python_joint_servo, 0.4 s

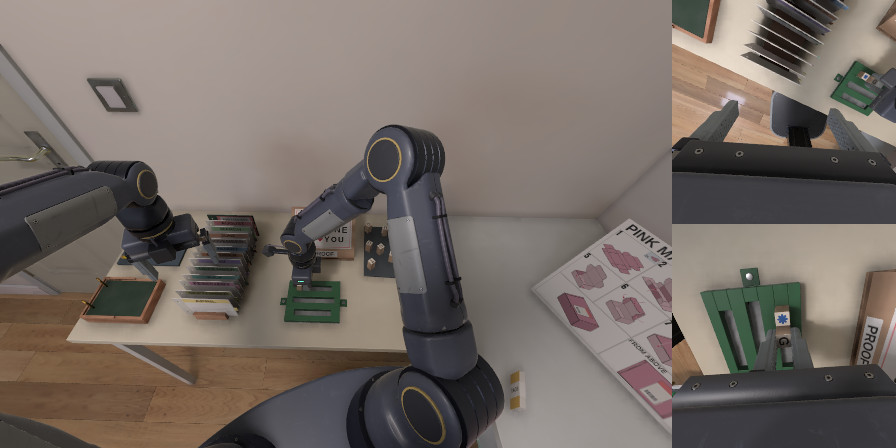R joints -9 53 7 103 -44 37 -17, 445 -79 53, 0 0 -100, 93 -36 0, 16. L joints -23 22 -11 98 -17 66 20, 445 166 275, 0 0 -100, 0 -100 0, 110. Torso joints 526. Base. Camera 46 -26 776, 61 -22 -76, -34 -94 0
right.servo_j([-0.161, 0.923, 0.124, 1.803, -0.767, 0.653, -0.288])
right.gripper.move(0.016)
left.servo_j([-0.398, 0.381, -0.193, 1.718, -0.298, 1.144, 0.352])
left.gripper.move(0.110)
torso.move(0.526)
base.move(0.000, 0.000, 0.000)

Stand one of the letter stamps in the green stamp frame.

right.servo_j([-0.163, 0.931, 0.121, 1.800, -0.769, 0.648, -0.284])
right.gripper.move(0.000)
